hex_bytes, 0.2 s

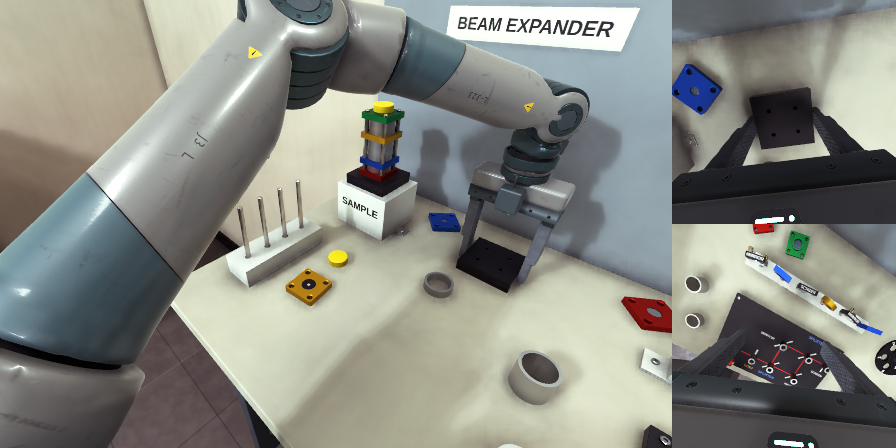R 464 157 52, 0 100 0, 92 0 -39, 128. L 276 381 433, 0 100 0, 73 0 -69, 90. Base. Head 23 35. Camera 396, 0 57 82, 100 0 0

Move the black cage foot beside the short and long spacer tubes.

80580280380080080000074D8767C1800800800660800800800800800
